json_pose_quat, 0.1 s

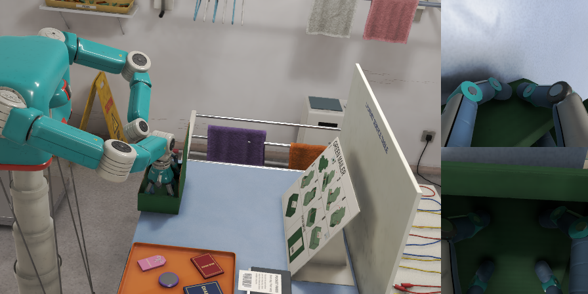R 449 -59 15, 0 0 -100, -67 74 0, 66, tips 0 -40 123, 40 0 123, 0 40 123, -40 0 123. L 494 81 31, 65 -1 -76, 56 68 48, 24, tips 0 13 122, 13 0 121, 0 -25 121, -17 0 122. Base. Camera 481 -1591 1087, 9 87 -49, 99 -5 9
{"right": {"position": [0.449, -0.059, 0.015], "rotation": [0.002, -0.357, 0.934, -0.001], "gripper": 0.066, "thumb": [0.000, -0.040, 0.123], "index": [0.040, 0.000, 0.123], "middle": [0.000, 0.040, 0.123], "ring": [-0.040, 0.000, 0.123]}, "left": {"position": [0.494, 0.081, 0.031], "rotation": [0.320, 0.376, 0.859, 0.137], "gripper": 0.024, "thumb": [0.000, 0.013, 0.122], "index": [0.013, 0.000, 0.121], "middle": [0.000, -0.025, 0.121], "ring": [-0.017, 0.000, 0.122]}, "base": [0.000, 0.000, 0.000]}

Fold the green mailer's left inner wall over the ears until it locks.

{"right": {"position": [0.449, -0.061, 0.003], "rotation": [0.000, -0.356, 0.934, -0.006], "gripper": 0.052, "thumb": [0.000, -0.039, 0.123], "index": [0.037, 0.000, 0.124], "middle": [0.000, 0.035, 0.124], "ring": [-0.041, 0.000, 0.124]}, "left": {"position": [0.495, 0.085, 0.010], "rotation": [0.348, 0.369, 0.849, 0.151], "thumb": [0.000, 0.012, 0.122], "middle": [0.000, -0.024, 0.121], "ring": [-0.013, 0.000, 0.121]}}
